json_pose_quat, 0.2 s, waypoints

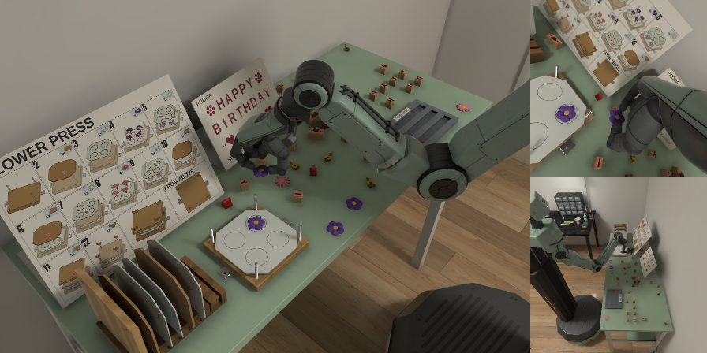R 533 419 89, -8 -7 -99, 91 40 -10, 17, tips 22 31 129, 23 81 130, 8 53 82, -14 50 72. Base. Camera -67 930 823, 55 -47 -69, -66 -75 -1
{"arm": {"position": [0.533, 0.419, 0.089], "rotation": [0.015, -0.544, -0.837, 0.049], "gripper": 0.017, "thumb": [0.022, 0.031, 0.129], "index": [0.023, 0.081, 0.130], "middle": [0.008, 0.053, 0.082], "ring": [-0.014, 0.050, 0.072]}, "base": [0.000, 0.000, 0.000]}

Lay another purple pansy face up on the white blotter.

{"arm": {"position": [0.510, 0.466, 0.084], "rotation": [0.006, -0.570, -0.821, 0.037], "gripper": 0.014, "thumb": [0.022, 0.032, 0.128], "index": [0.023, 0.078, 0.129]}}
